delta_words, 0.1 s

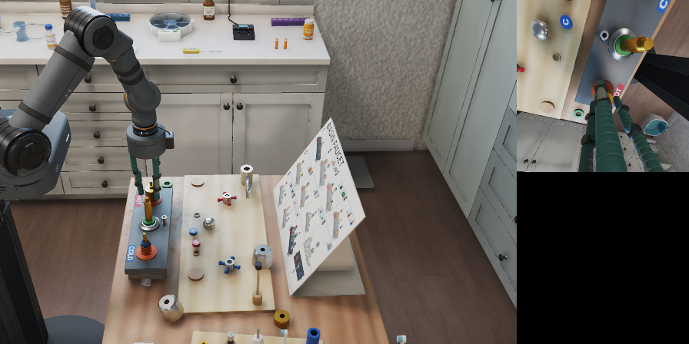R -263 1004 1235, 0 100 0, -37 0 -93, 43. Base. Camera 1093, 2 60 80, 100 -4 0

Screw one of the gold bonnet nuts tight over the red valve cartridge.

R right 0 ccw 26 B500500500
